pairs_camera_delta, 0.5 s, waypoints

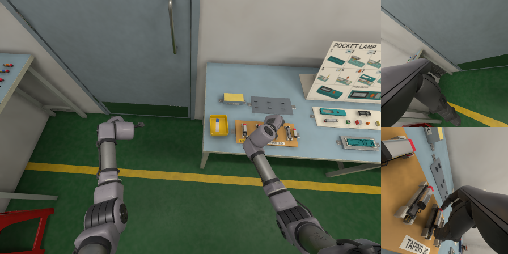R 428 7 854, 68 35 64, 16 -93 33, 31, tips 15 12 124, 23 72 126, 5 44 66, -12 42 59, -27 39 53. L -356 13 886, -20 44 88, 60 76 -24, 96, tips 15 12 123, 26 -105 124, 5 -106 125, -16 -106 122, -40 -102 103. Base. Camera 1644, 0 -42 -91

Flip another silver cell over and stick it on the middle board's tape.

R: position x=+0 y=+1 z=+0 rotation rx=+0.1 ry=+0.3 rz=-0.2 grip=-15 thumb thumb_x=+1 thumb_y=+7 thumb_z=+0 index index_x=-1 index_y=-7 index_z=-1 middle middle_x=+0 middle_y=+0 middle_z=+0 ring ring_x=+0 ring_y=-1 ring_z=+1 little little_x=+0 little_y=-1 little_z=+1 | L: position x=+0 y=+0 z=-1 | base forward=+0 left=+0 turn_left=+0.0
